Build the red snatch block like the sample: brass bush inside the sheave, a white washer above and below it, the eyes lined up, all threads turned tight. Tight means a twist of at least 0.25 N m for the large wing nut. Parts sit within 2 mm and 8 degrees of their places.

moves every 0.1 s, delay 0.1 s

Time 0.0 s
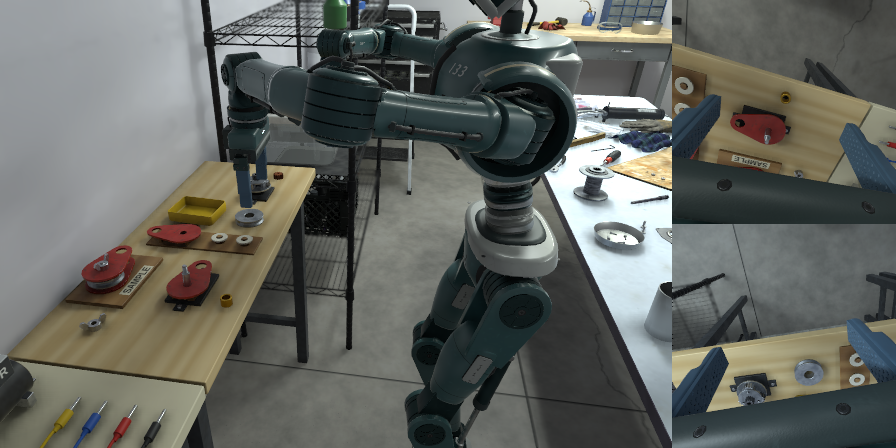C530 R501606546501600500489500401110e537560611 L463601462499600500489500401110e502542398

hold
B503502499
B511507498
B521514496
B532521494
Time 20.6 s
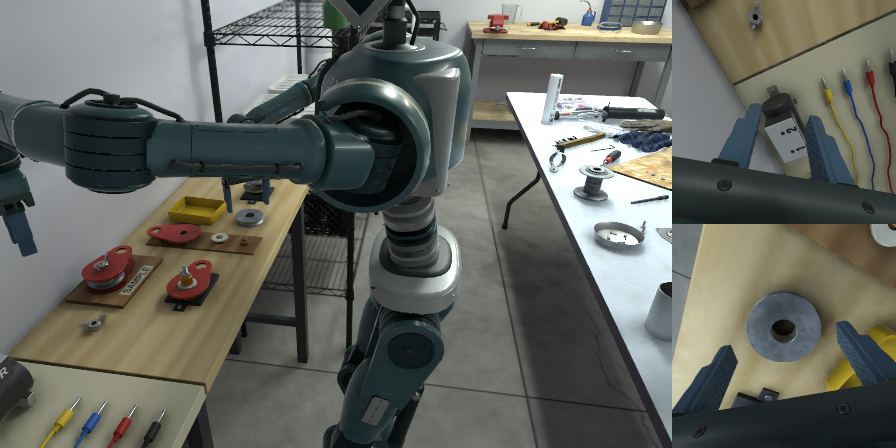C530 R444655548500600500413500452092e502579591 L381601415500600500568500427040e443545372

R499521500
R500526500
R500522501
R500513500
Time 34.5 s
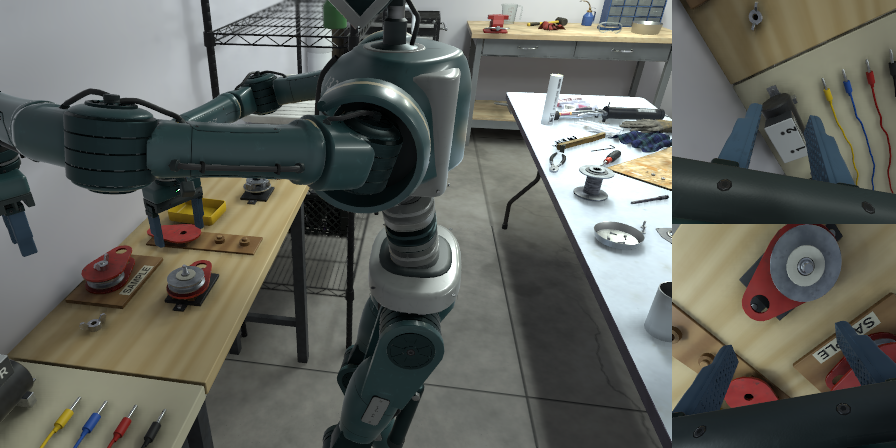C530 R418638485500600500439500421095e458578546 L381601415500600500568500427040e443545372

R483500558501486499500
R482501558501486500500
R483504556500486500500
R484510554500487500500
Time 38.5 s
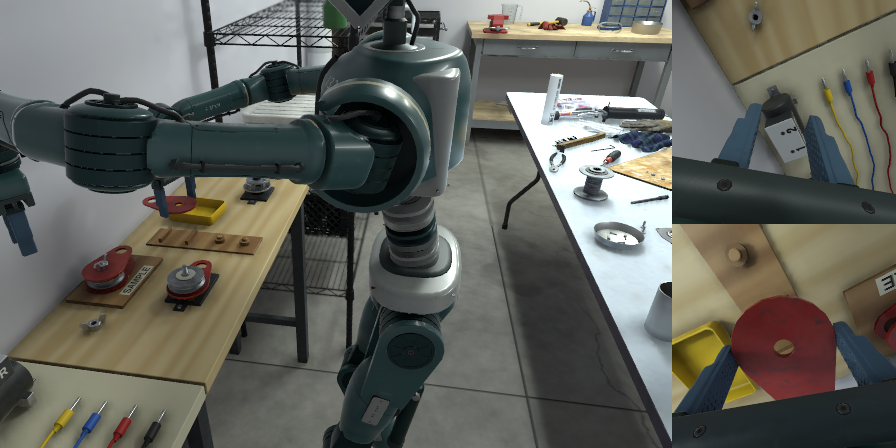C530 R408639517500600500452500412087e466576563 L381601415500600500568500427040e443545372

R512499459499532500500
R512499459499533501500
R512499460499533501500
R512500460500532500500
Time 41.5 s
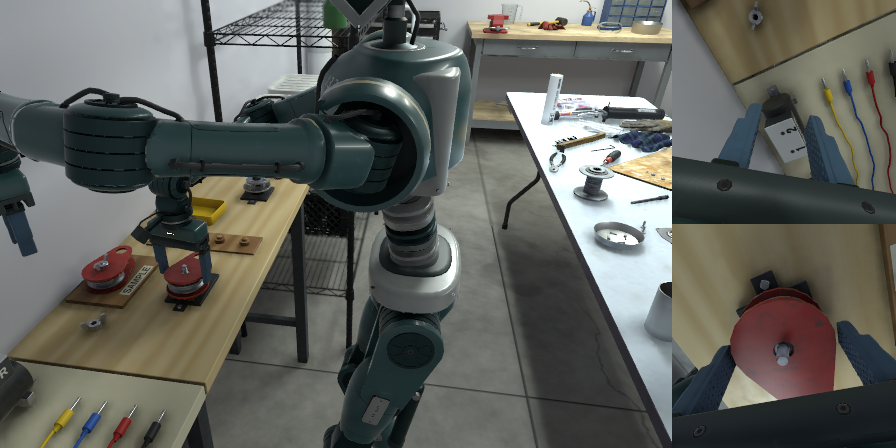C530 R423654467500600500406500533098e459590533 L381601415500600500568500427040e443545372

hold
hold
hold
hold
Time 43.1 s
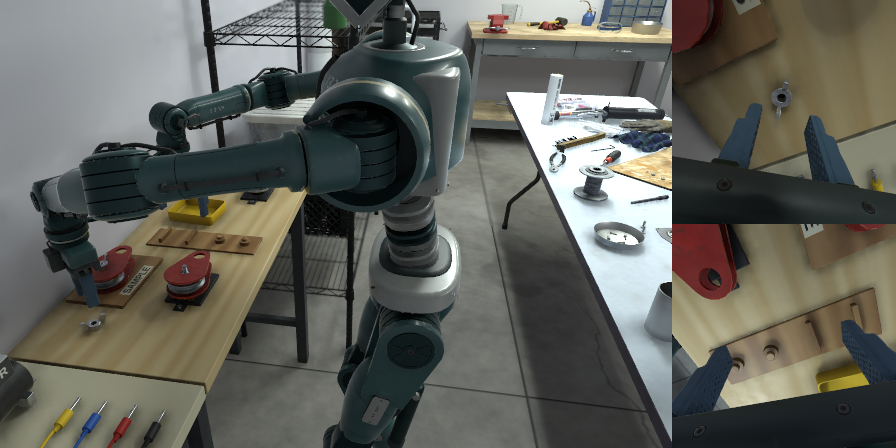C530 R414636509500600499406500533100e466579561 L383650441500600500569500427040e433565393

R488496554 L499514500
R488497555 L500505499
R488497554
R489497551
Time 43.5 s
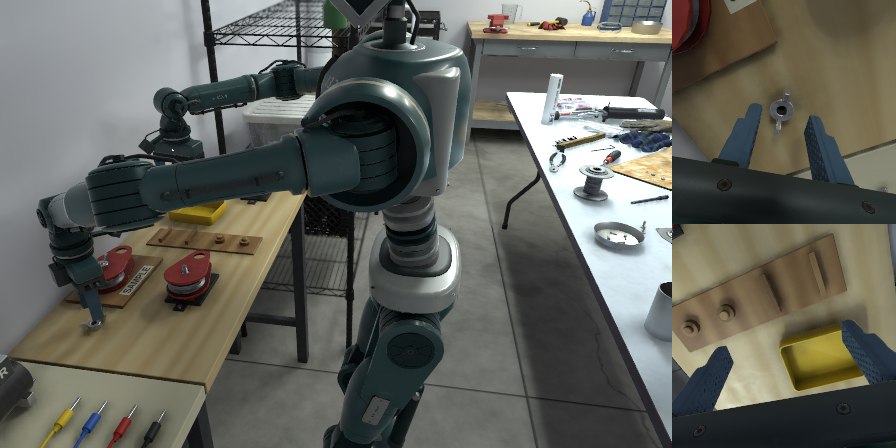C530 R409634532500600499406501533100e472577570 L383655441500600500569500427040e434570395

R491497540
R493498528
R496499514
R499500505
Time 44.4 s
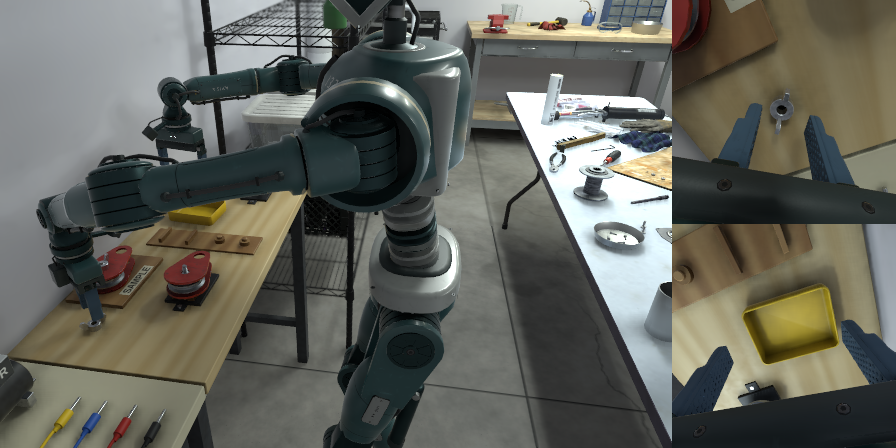C530 R405633547500600500406500533100e475575575 L382656441500600500569500427040e434571395

L499519500
L500512500
hold
hold
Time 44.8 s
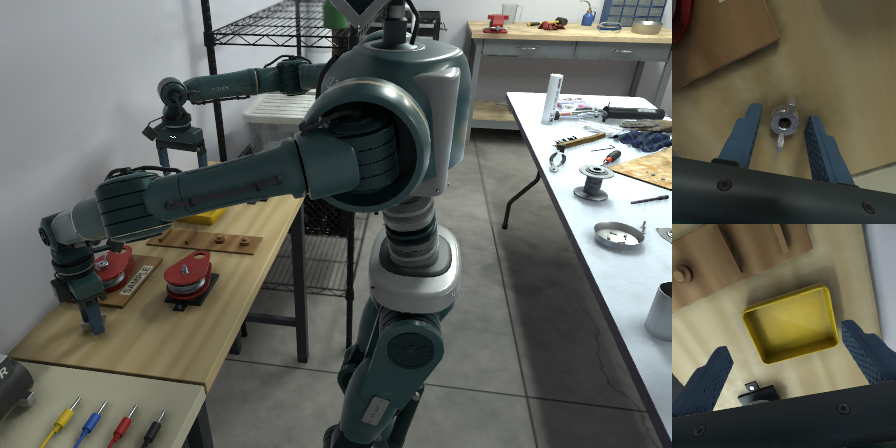C530 R405633547500600500406500533100e475575575 L381664441500600500569500427040e434576399

hold
L500500499500500500460
hold
hold
hold
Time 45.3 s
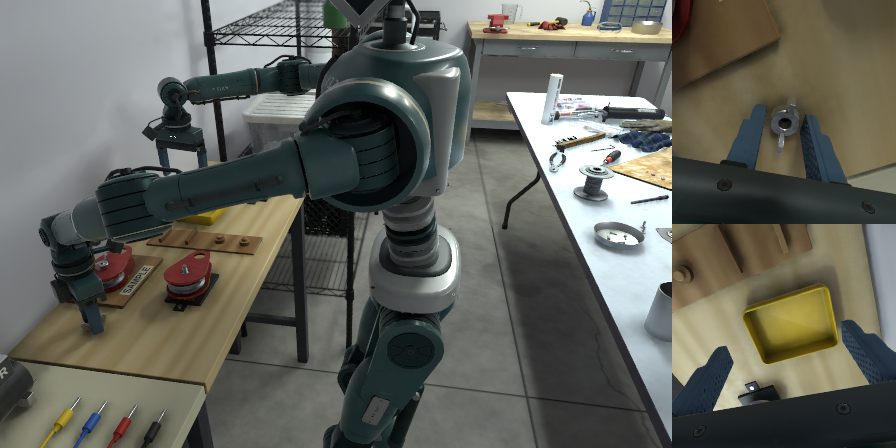C530 R405633547500600500406500533100e475575575 L381664441500600500569500427025e434576398

hold
hold
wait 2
L500486500
L500471500
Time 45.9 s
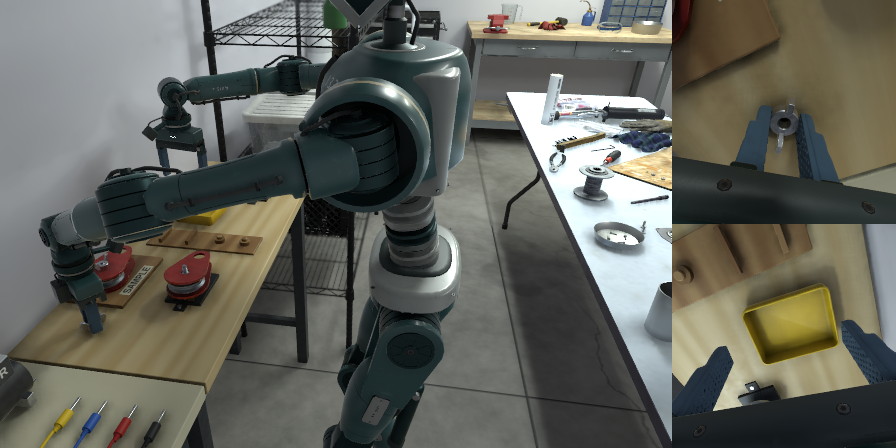C530 R405633547500600500406500533100e475575575 L382664441500600500569500427024e434576398

L499453501
L503445502
L515447510
L532460520
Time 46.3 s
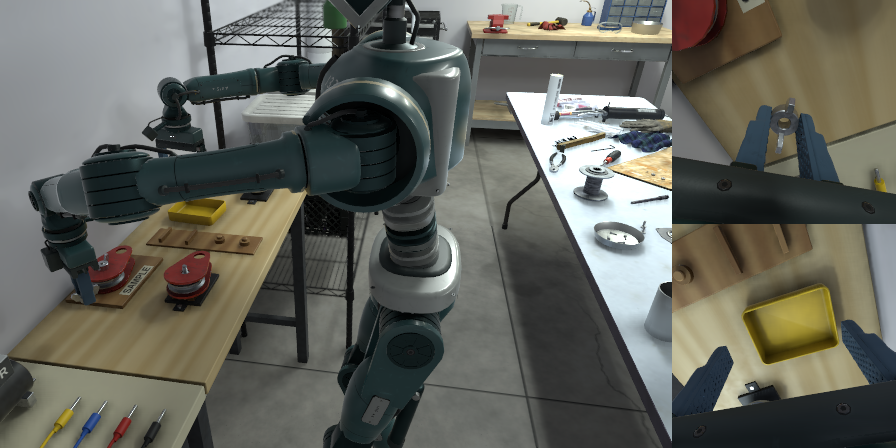C530 R405633547500600500406500533100e475575575 L382644442499600500569501427024e434566393

L545478529
L552492534e500486502
L555500536e498489510
L555501536
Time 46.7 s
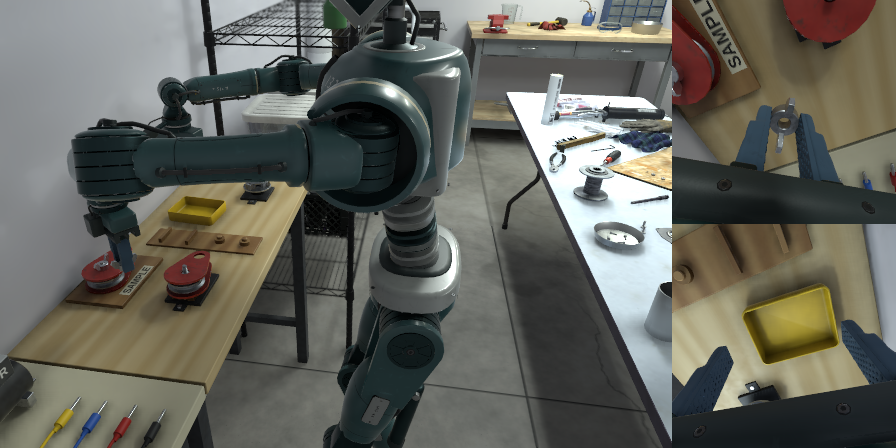C530 R405633547500600500406500533100e475575575 L404636456499600500569500427024e434556391

L550504532
L540510525500499499500
L526516517
L514518509
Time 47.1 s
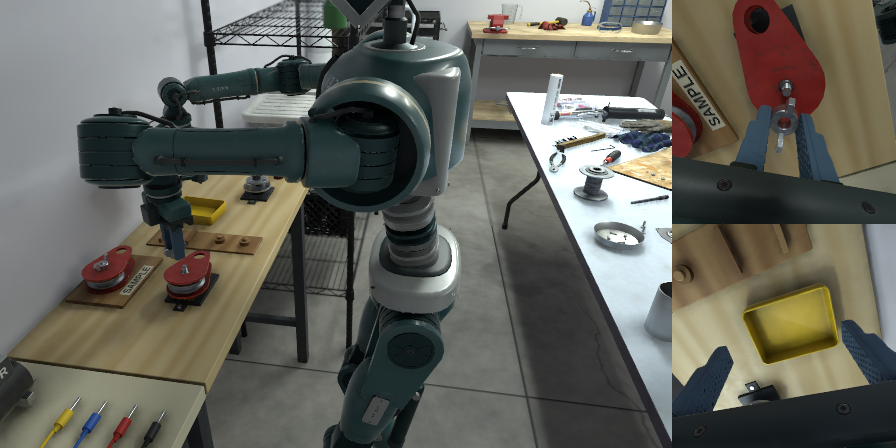C530 R405633547500600500406500533100e475575575 L421639466500600500569500428024e433556397

L506513503
hold
hold
hold
L496503501
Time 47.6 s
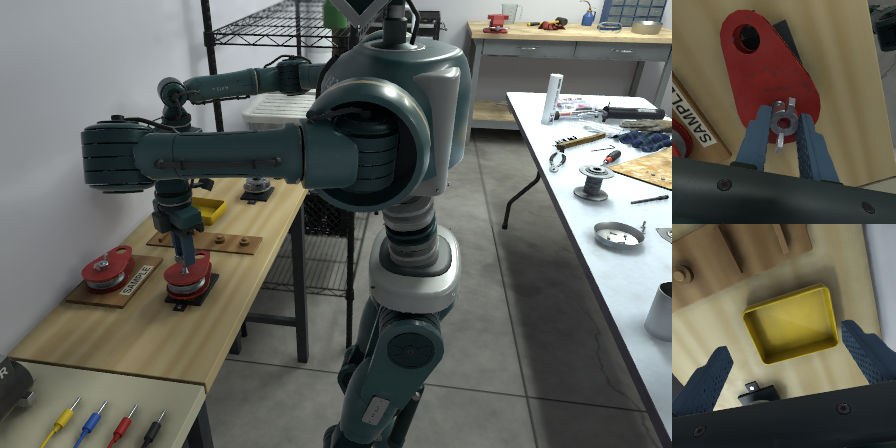C530 R405633547500600500406500533100e475575575 L423643467500600500569500428024e432559399

L493507501
L495509500
L498508500
L500509500
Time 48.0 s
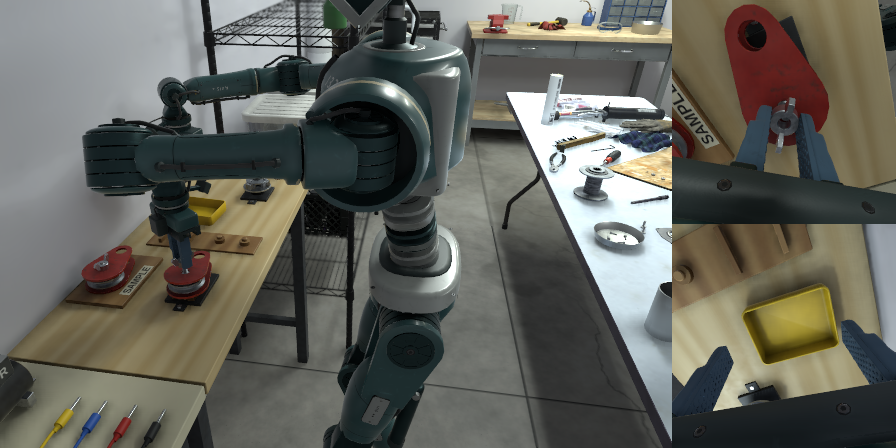C530 R405633547500600500406500533100e475575575 L421645467500600500569500428024e432560400

L500512501
hold
L499502501
hold
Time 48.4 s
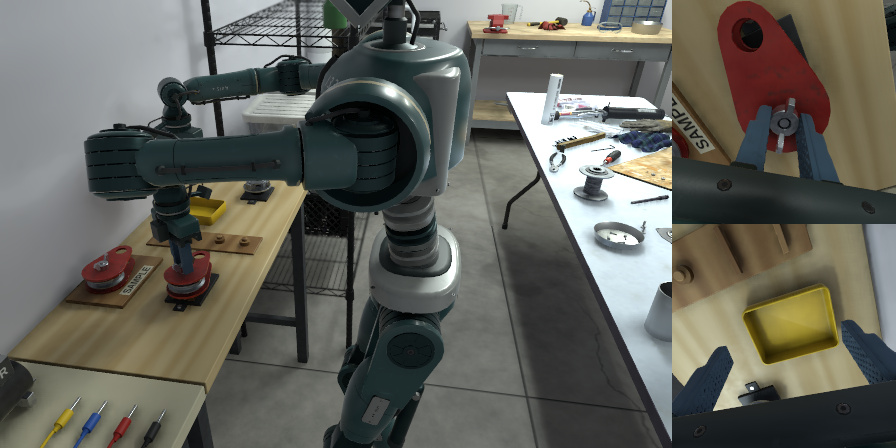C530 R406633547500600500406500533100e475575575 L421648467500600500569499428024e432562400

hold
L499502501501519501500
L499502502501538501500
L499502502501547500500
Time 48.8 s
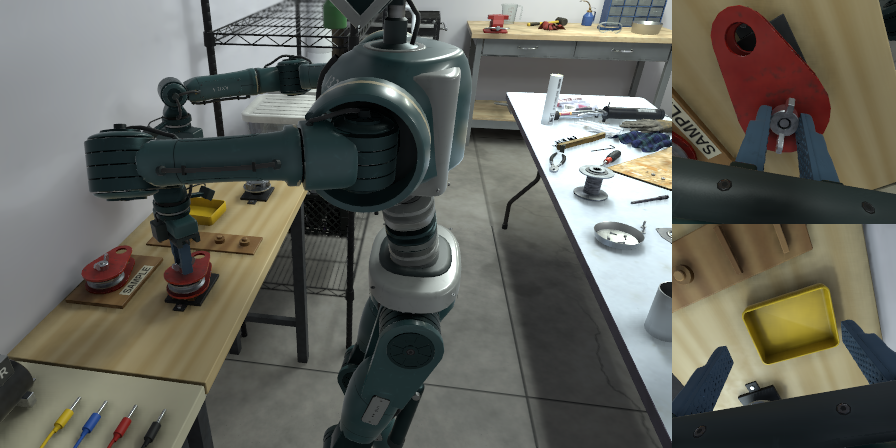C530 R406633547500600500406500533100e475575575 L421648467500600500556500417024e432562400

L499502502500546500500
L499501501501547500500e499497502
L499501501501548500500
L499501501500548500500
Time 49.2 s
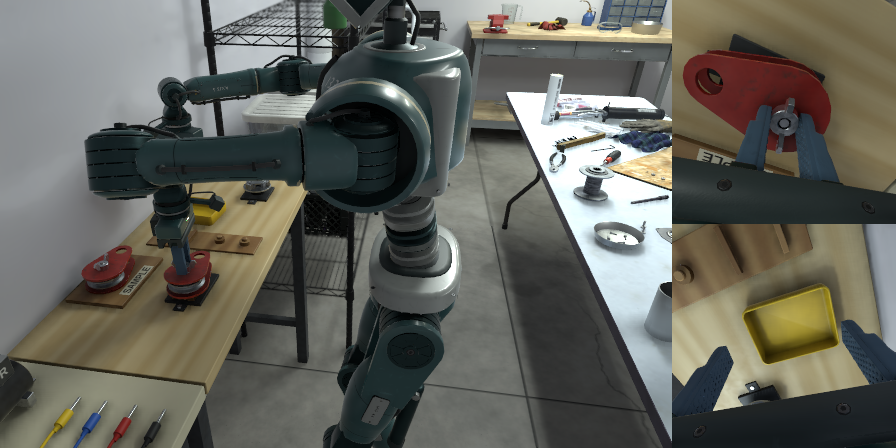C530 R406633547500600500406500533100e475575575 L421648467500600500484500401024e432561401

L499501501500547500500
L499501501501547500500
L499501501501544500500
L499501501501529500500
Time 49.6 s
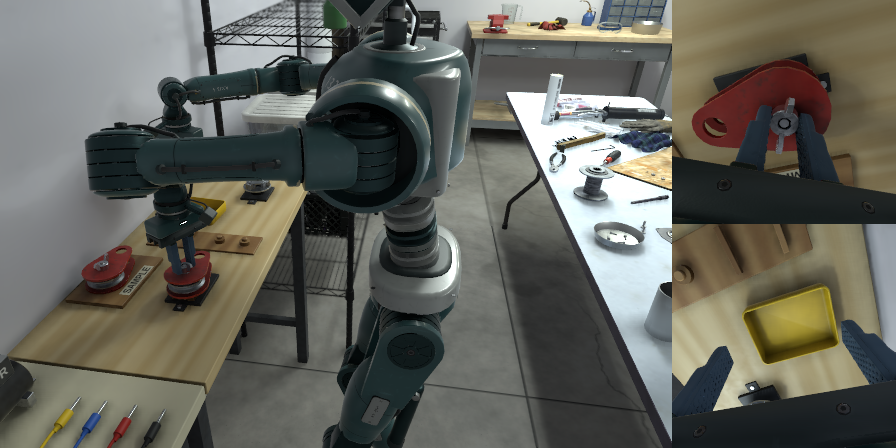C530 R406633547500600500406500533100e475575575 L421648467500600500433500426024e432562401

hold
hold
L499501501500501500500
hold
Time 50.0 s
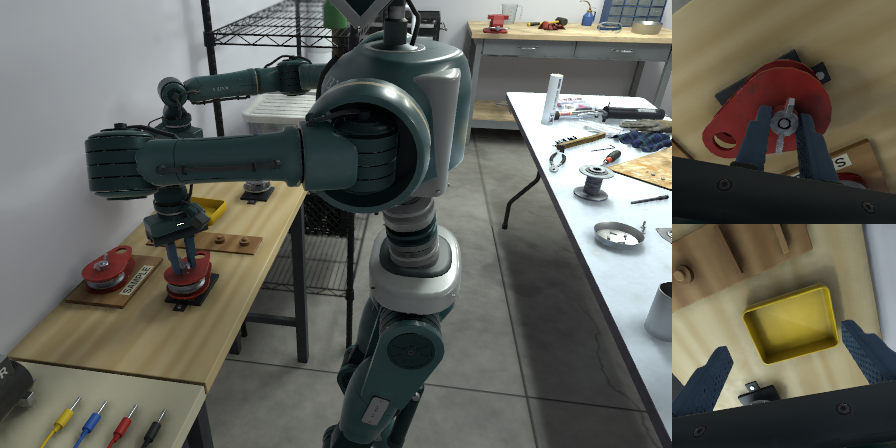C530 R406633547500600500406500533100e475575575 L421648468500600499421500439024e432562401

hold
L499501501501500500530
hold
hold
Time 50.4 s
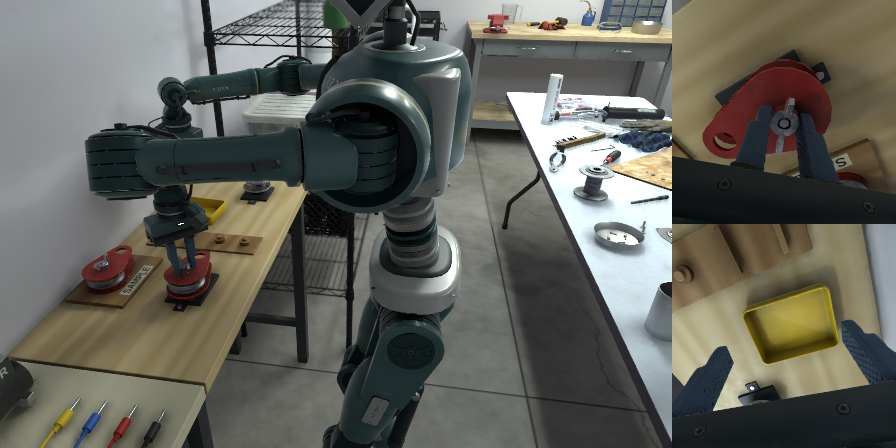C530 R405633547500600500406500533100e475575575 L421648468500600500421500439032e432562401

hold
hold
hold
hold
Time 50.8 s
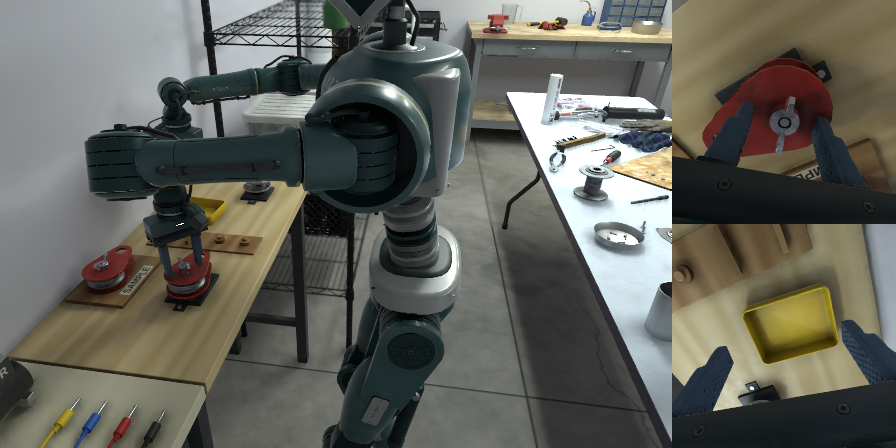C530 R405633547500600500406500533100e475575575 L421648468500600500421500439054e432562401

hold
L498494515500492500500
L497489529499485500500
L504491534499482500500
L513497527500481500500
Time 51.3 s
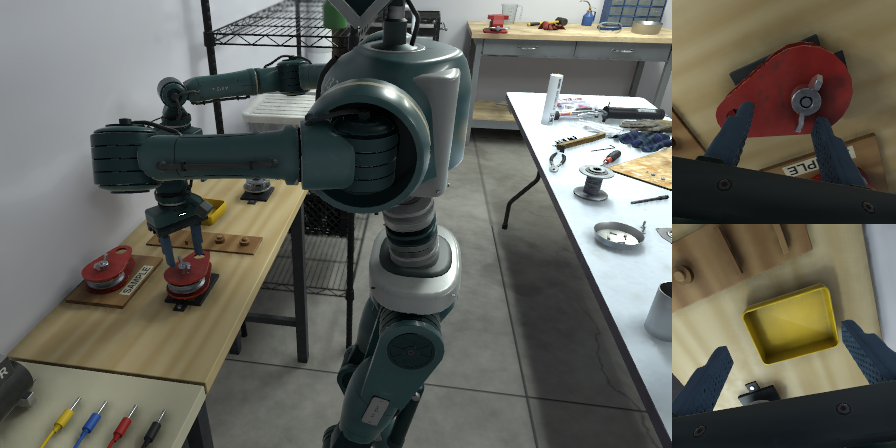C530 R405633547500600500406500533100e475575575 L421645477500600499432500426054e432562409

L522500515501481500500e499497513
L526500503501481500500
L521500489500481500500
L512500478500481500500
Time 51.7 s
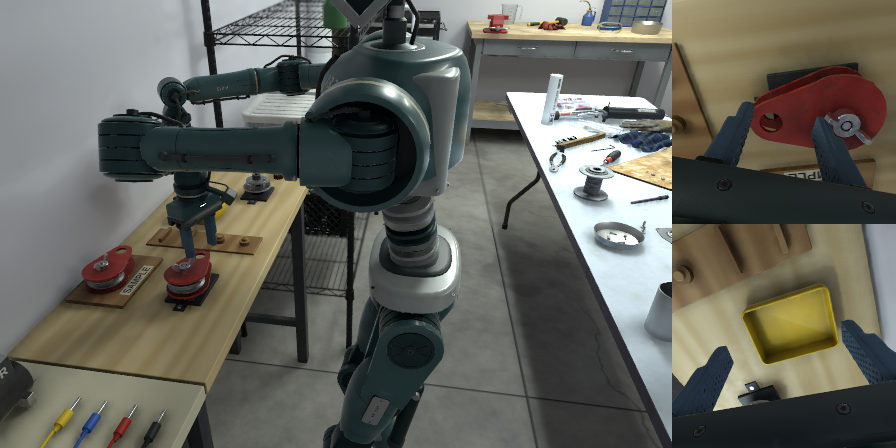C530 R405633547500600500406500533100e475575575 L429645480500600500452500412054e432561412

L497500473500481500500
L484501473500481500500
L472501482499481500500
L465501492499481500500
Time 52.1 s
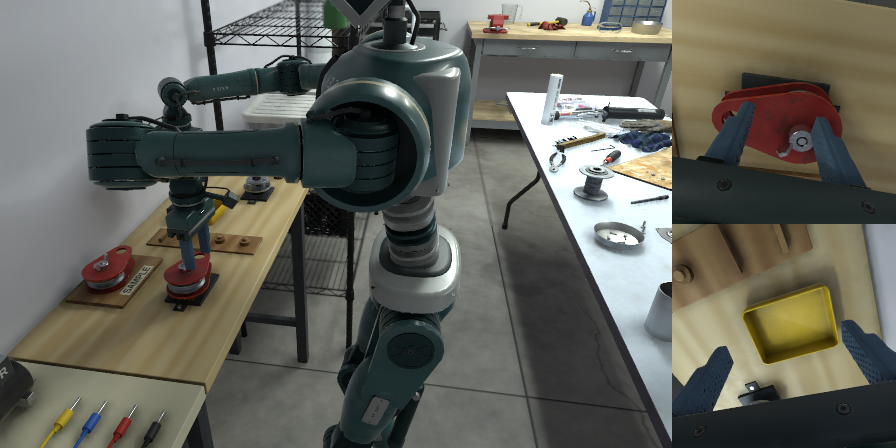C530 R406633547500600500406500533100e475575575 L425645470500600500481500402053e432560402

L465500508499481500500
L472500520500481500500
L486500528500482500500
L498500529500482501500
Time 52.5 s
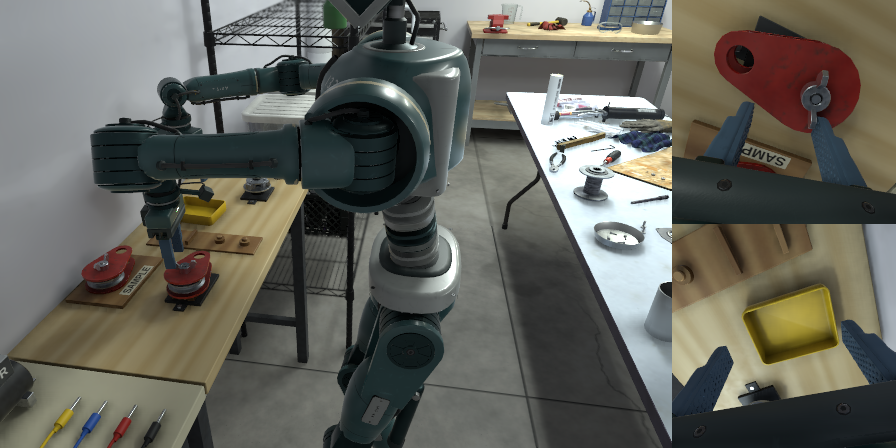C530 R405633547500600500406500533100e475575575 L414645475501600499508499400054e432562409

L512500524500481501500
L521500514500481501500e500494510
L524500498501482500500
L522500485501481500500
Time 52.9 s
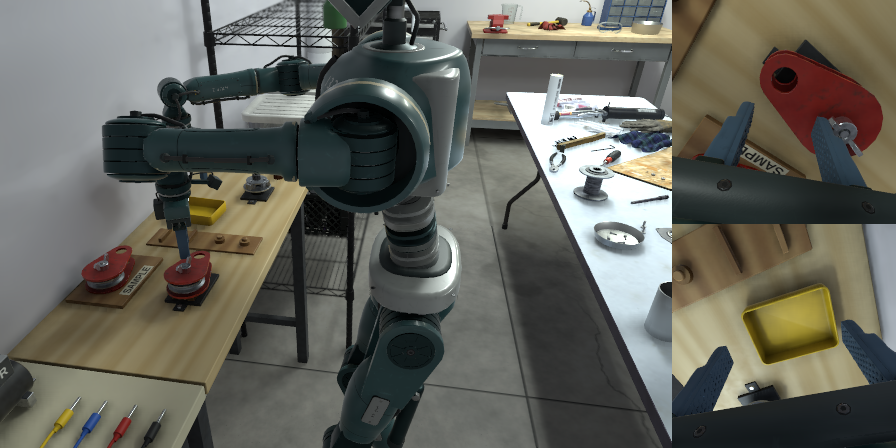C530 R405634547500600500406500533100e475575575 L421646482500600500534500406053e432561413

L511500472500481500500
L499501468499481500500
L485501469499481499500
L474500476500481499500
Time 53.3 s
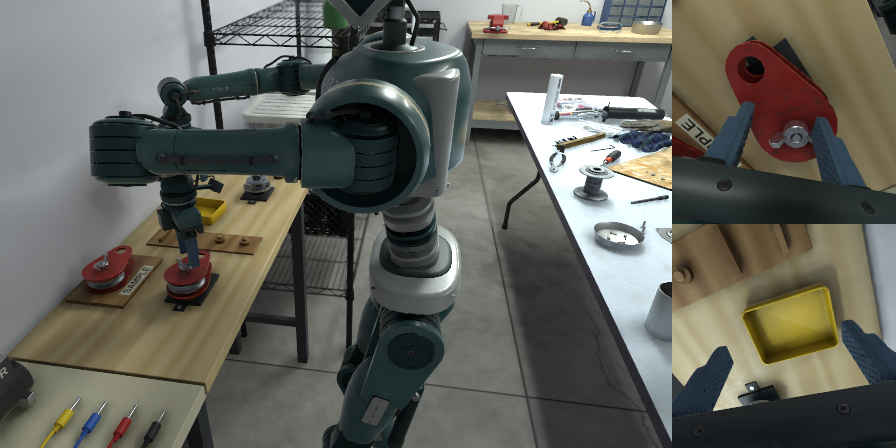C530 R405633547500600500406500533100e475575575 L422646470500600500558500419053e432559403

L467500488500481500500
L466501502499481500500
L475500516499481500500
L485500524500481501500
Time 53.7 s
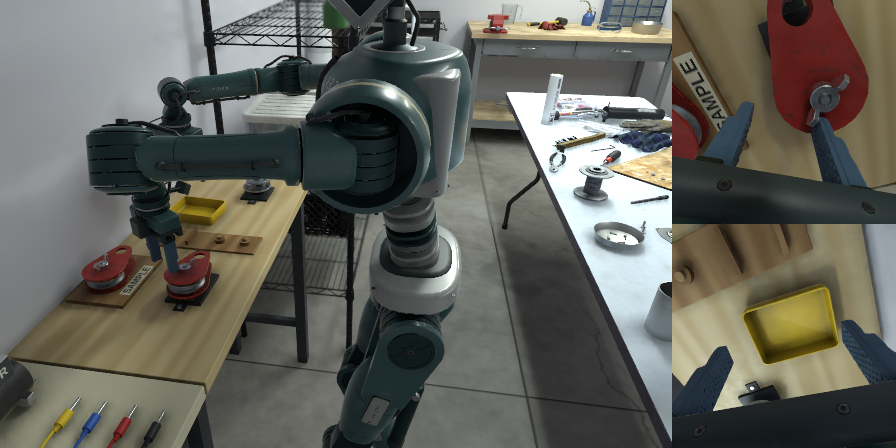C530 R405633547500600500406500533100e475575575 L410646468501600500577499436054e432561402

L500500525500482501500
L513500521500482501500
L523500509500481500500e500493503
Re500499500 L528500495500481500500e500490492
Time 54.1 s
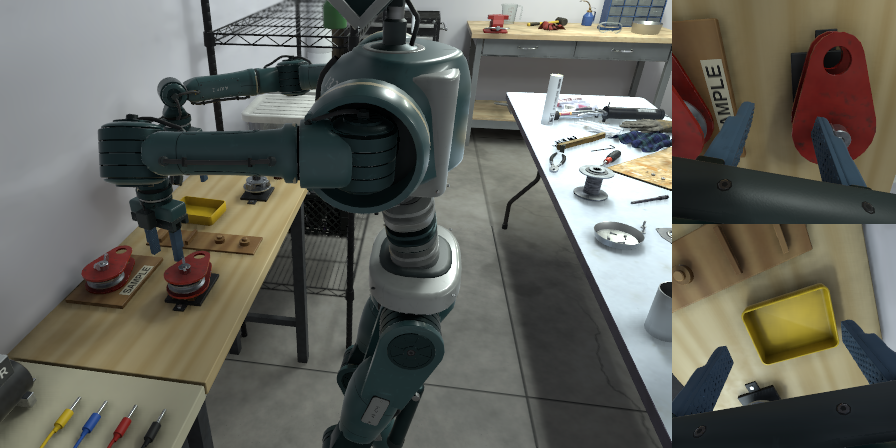C530 R405633547500600500406500533100e475575575 L413646477500600499592500461053e432561411

L524500481500481500500
L517500471500481500500
L503500466500481499500
L491501466500481499500
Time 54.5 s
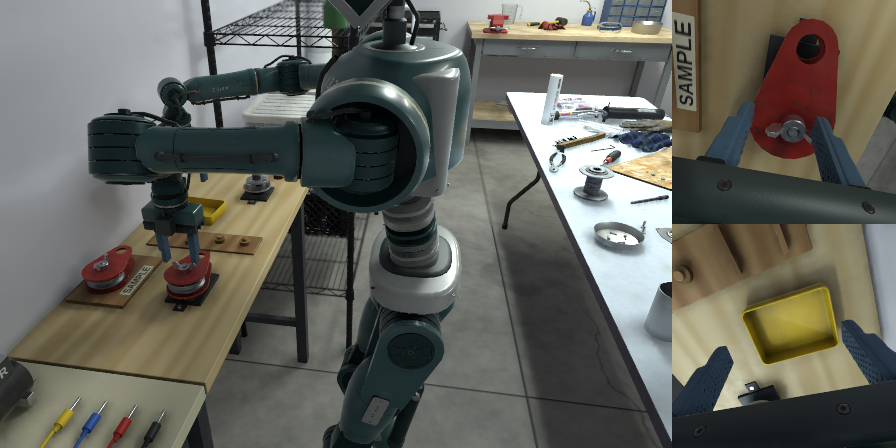C530 R405633547500600500406500533100e475575575 L419646467500600500599500488054e432558401

L478501475500482500500
L471501486499482500500
L472500501499481500500
L477500514500481500500
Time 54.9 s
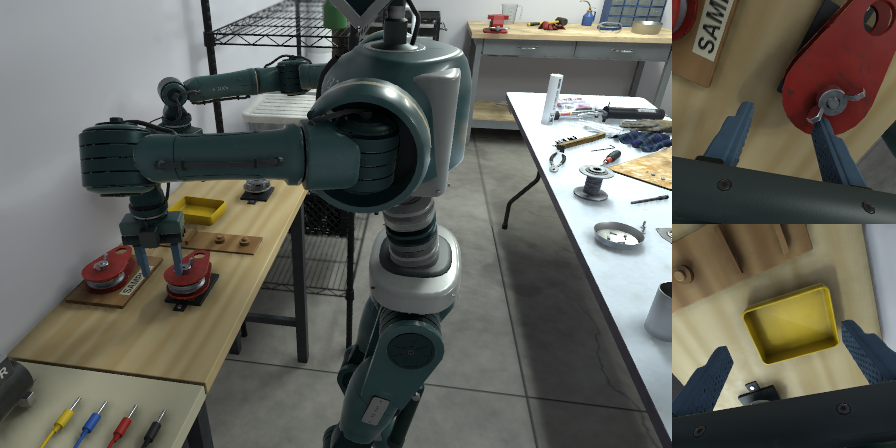C530 R406633547500600500406500533100e475575575 L411646460500600500599500511054e433558396

L490500522500481500500
L504500525500481501500
L519500519500481501500
L528500510500482500500e500491505
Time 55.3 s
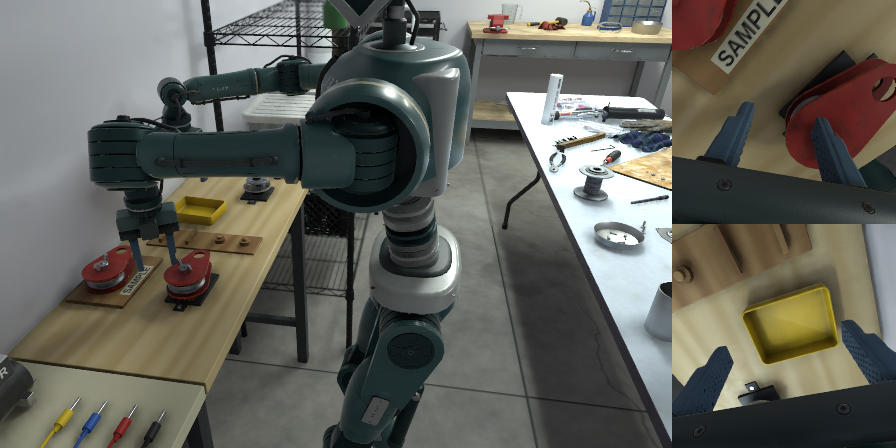C530 R405633547500600500406500533100e475575575 L410646470500600500591500541053e432560405

L531500496500482500500
L530500485500481500500
L523501476500481499500
L513500474500481499500
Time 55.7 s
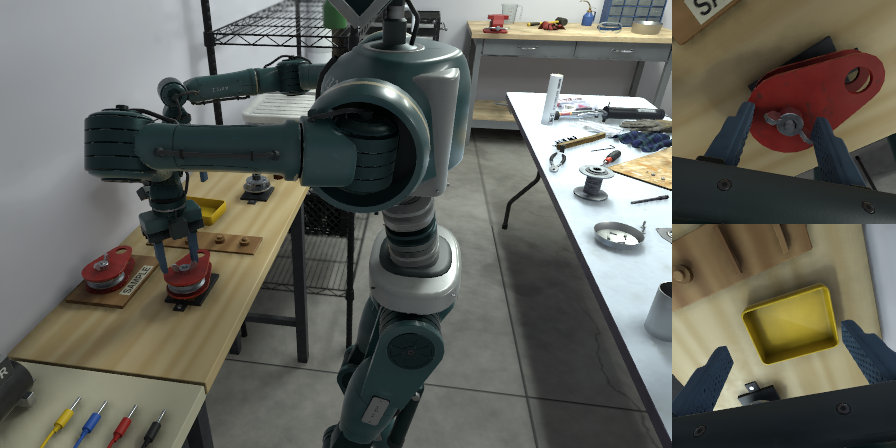C530 R405633547500600500406500533100e475575575 L421646466499600500579501561054e432556402

L506500479500481499500
L502500488500482500500
L499501502499489500500
L496503514499496500490
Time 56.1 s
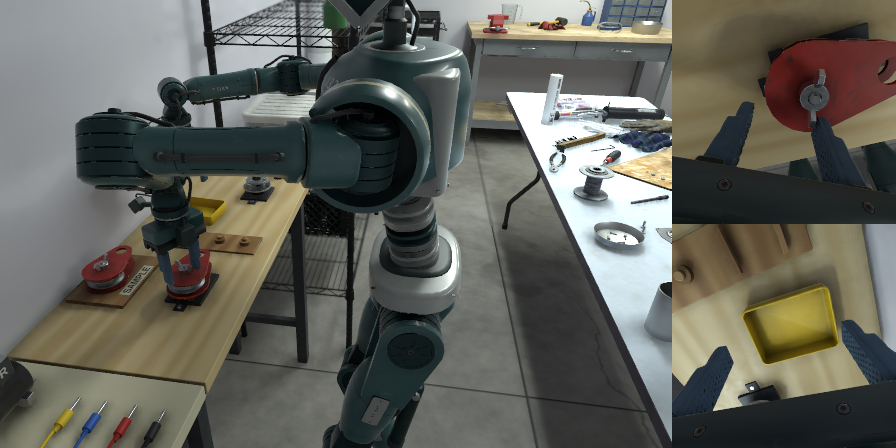C530 R405633547500600500406500533100e475575575 L423646460500600500560500580054e433555395

L495506522
L495508522
L498509514
hold
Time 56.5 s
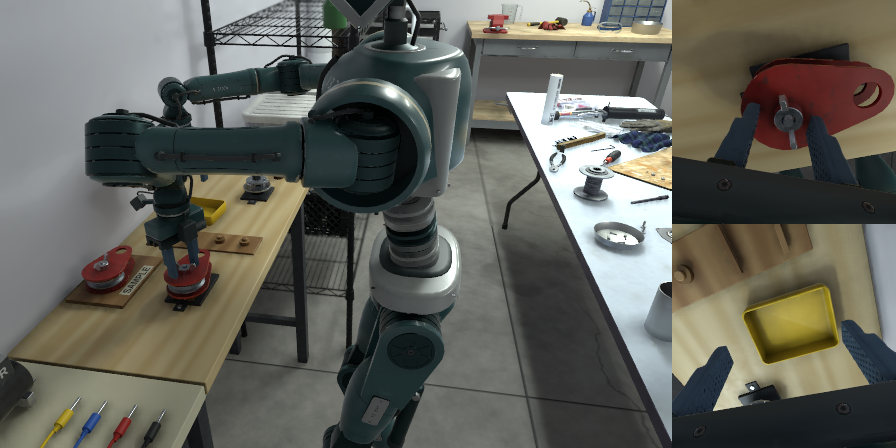C530 R405634547500600500406500533100e475575575 L421649468500600500559500580044e432558403

L500500500
hold
hold
hold
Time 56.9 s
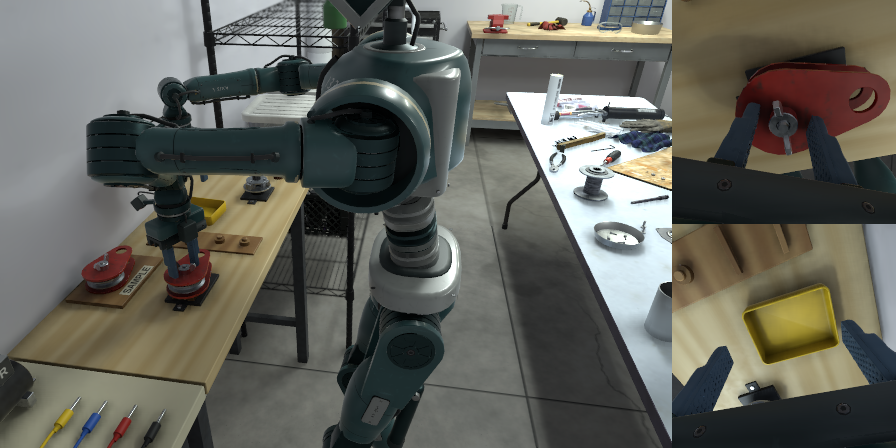C530 R405633547500600500406500533100e475575575 L421649468500600500559500580044e432558403

L500500500500500500460
L500500500500500500460
L500500500500500500460
L500500500500500500465
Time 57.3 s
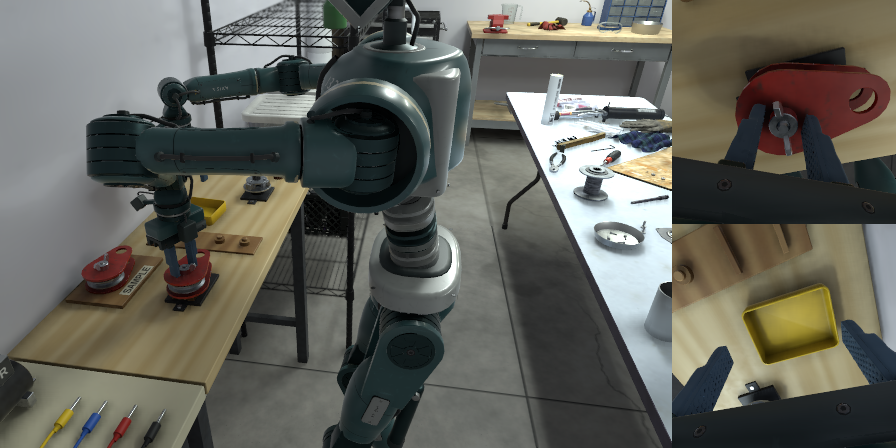C530 R405633547500600500406500533100e475575575 L421649468500600500559500580030e432558403

hold
hold
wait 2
L500500500500521500500
L501500501501543500500
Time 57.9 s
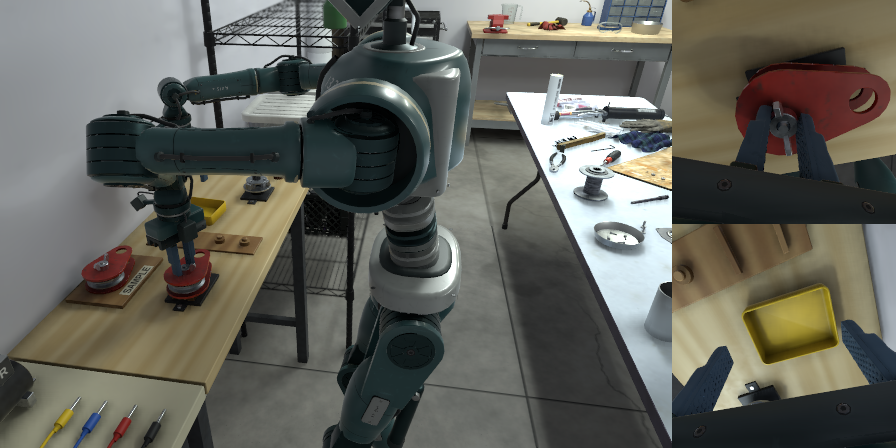C530 R405633547500600500406500533100e475575575 L421649468500600500559500580024e432558403

L501500501501552500500e500500500
L501500501501553500500
L501500500500553500500
L501500500500553500500
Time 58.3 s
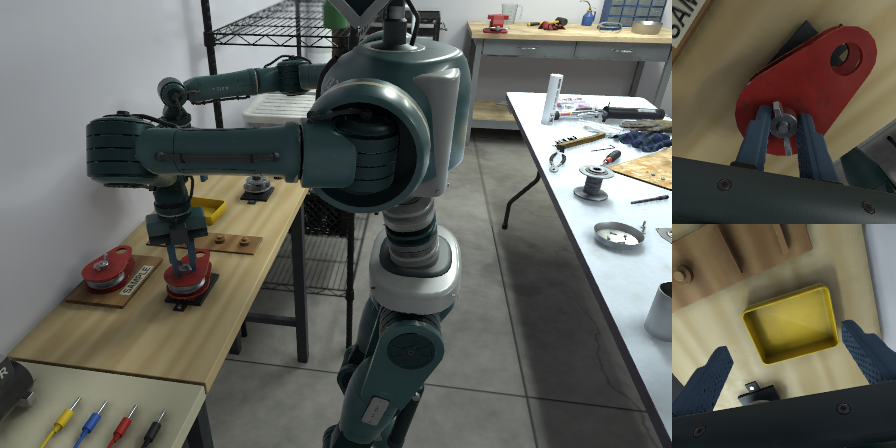C530 R405633547500600500406500533100e475575575 L421649468500600500599500516024e432559403

L501500500500553500500
L501500500500553499500e500498501
L501500500500554499500
L501500499500553500500
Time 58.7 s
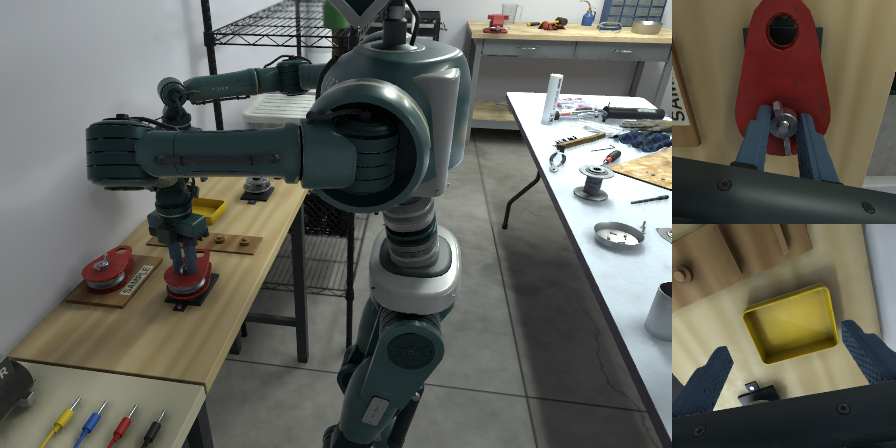C530 R405633547500600500406500533100e475575575 L422649468500600500587500452024e432559403

L501500499500553500500
L501500499500553499500
L501500499500553499500
L501500499500551499500
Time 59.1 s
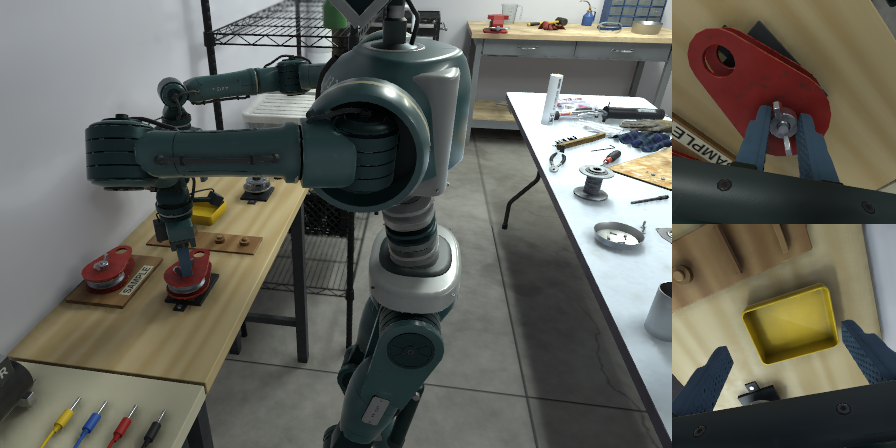C530 R405633547500600500406500533100e475575575 L422649467500600500530500405024e432559402

L500500499500541500500e500498501
L500500499500529500500
L500500500501516500500
L501500499
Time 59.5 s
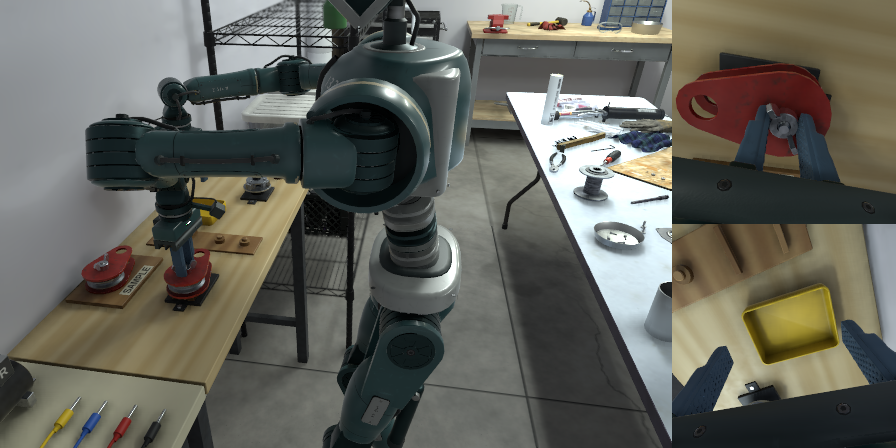C530 R405634547500600500406500533100e475575575 L422649467500600500473499404025e432559402

hold
L501500499500502500500
L501500499500502500519
hold
hold
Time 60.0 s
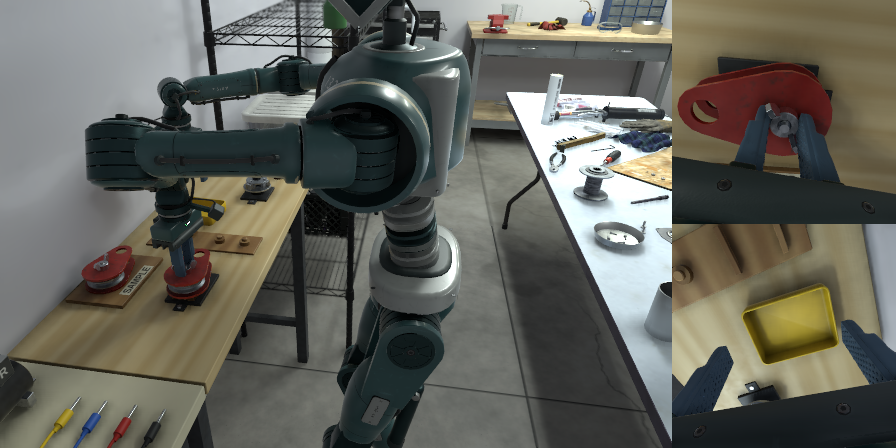C530 R405633547500600500406500533100e475575575 L422649467500600500468500405032e432559402

hold
hold
hold
L500490500500500500516
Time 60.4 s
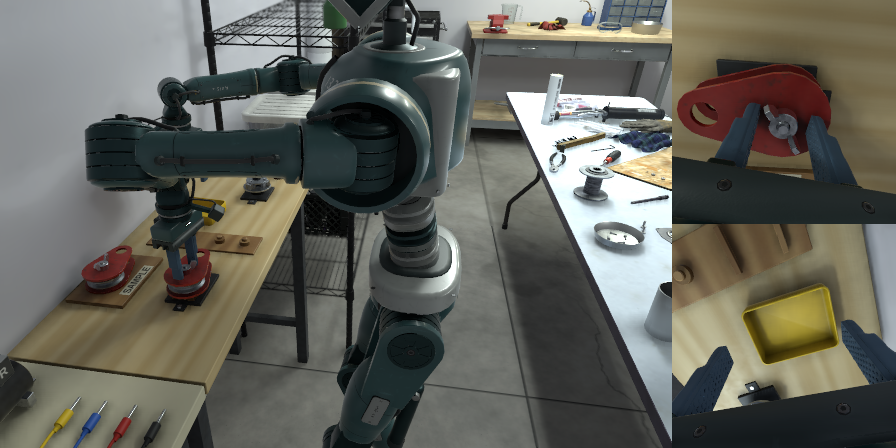C530 R405633547500600500406500533100e475575575 L422649467500600500467500405044e432559402

L500479500500500500540
L500466500500500500540
L500459500500500500540
L500456501500500500540
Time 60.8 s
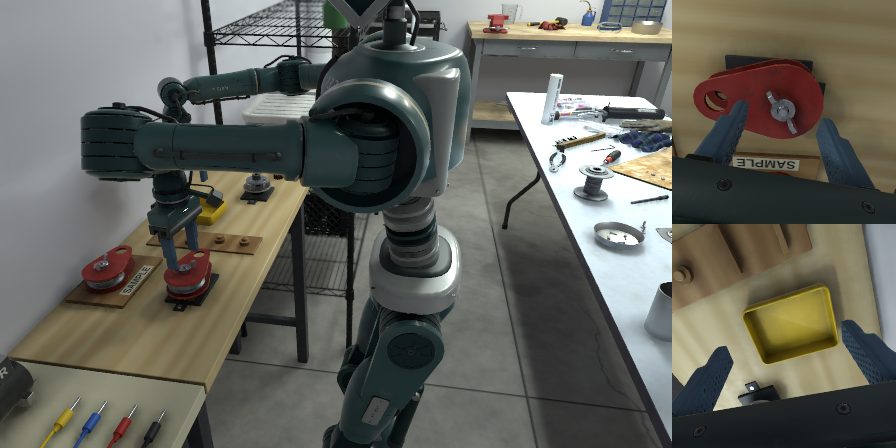C530 R405633547500600500406500533100e475575575 L422639467500600500467500405068e433555400

L500459500500500499538
L500468500
L500477500e503485498
L500489500
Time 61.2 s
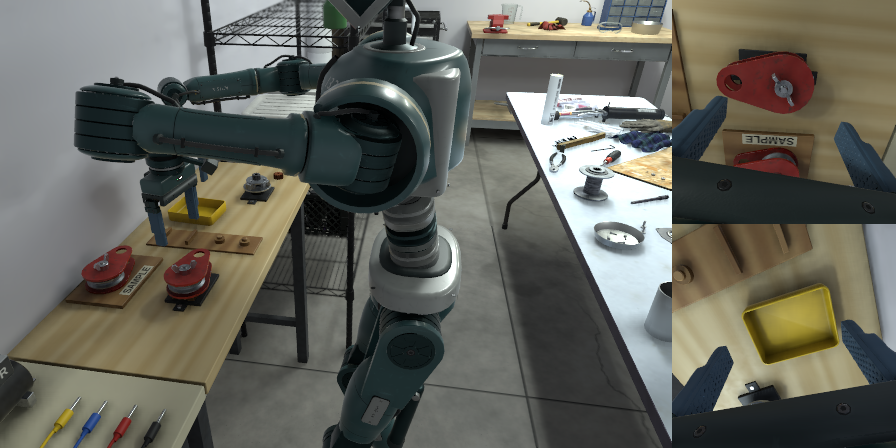C530 R405633547500600500406500533100e475575575 L422624467500600500467500406104e434547397

L500496500
hold
hold
hold
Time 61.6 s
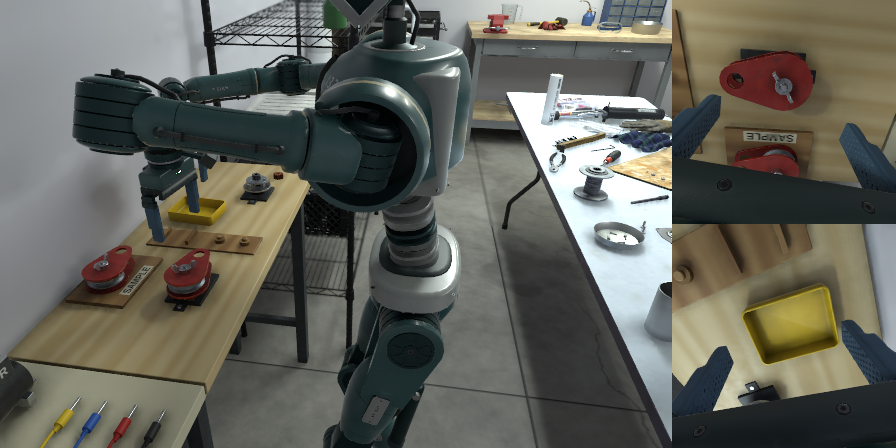C530 R405633547500600500406500533100e475575575 L422622467500600500467500406110e435544397

hold
hold
hold
hold
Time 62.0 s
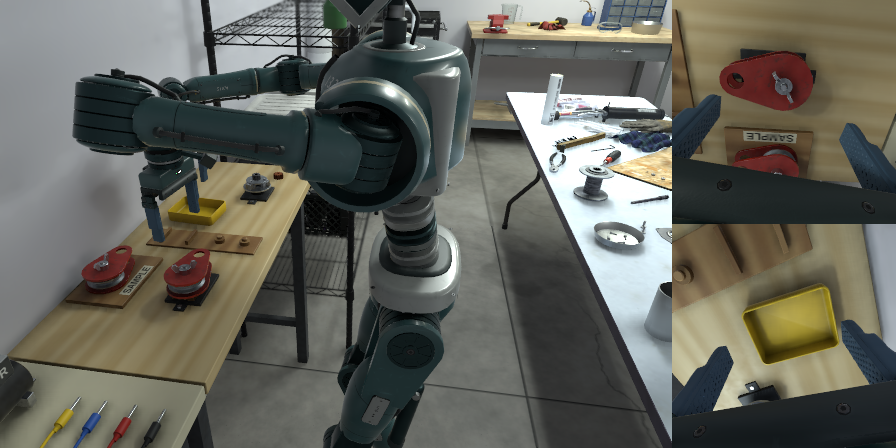C530 R405633547500600500406500533100e475575575 L422622467500600500467500406110e435544397

done
